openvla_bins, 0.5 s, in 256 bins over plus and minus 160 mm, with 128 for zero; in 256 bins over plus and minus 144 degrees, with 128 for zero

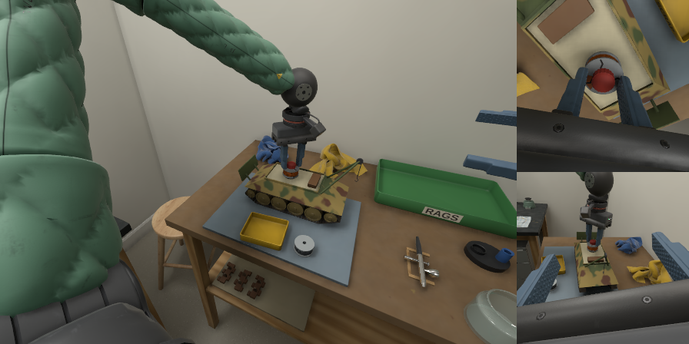R 374 -57 376, -77 -29 57, 58 -70 42, 110. L 96 -26 646, 0 83 55, -96 16 -24, 36. Camera 481, 0 -83 -55

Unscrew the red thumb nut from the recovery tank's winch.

128 128 128 128 128 128 255 129 129 127 128 173 157 84
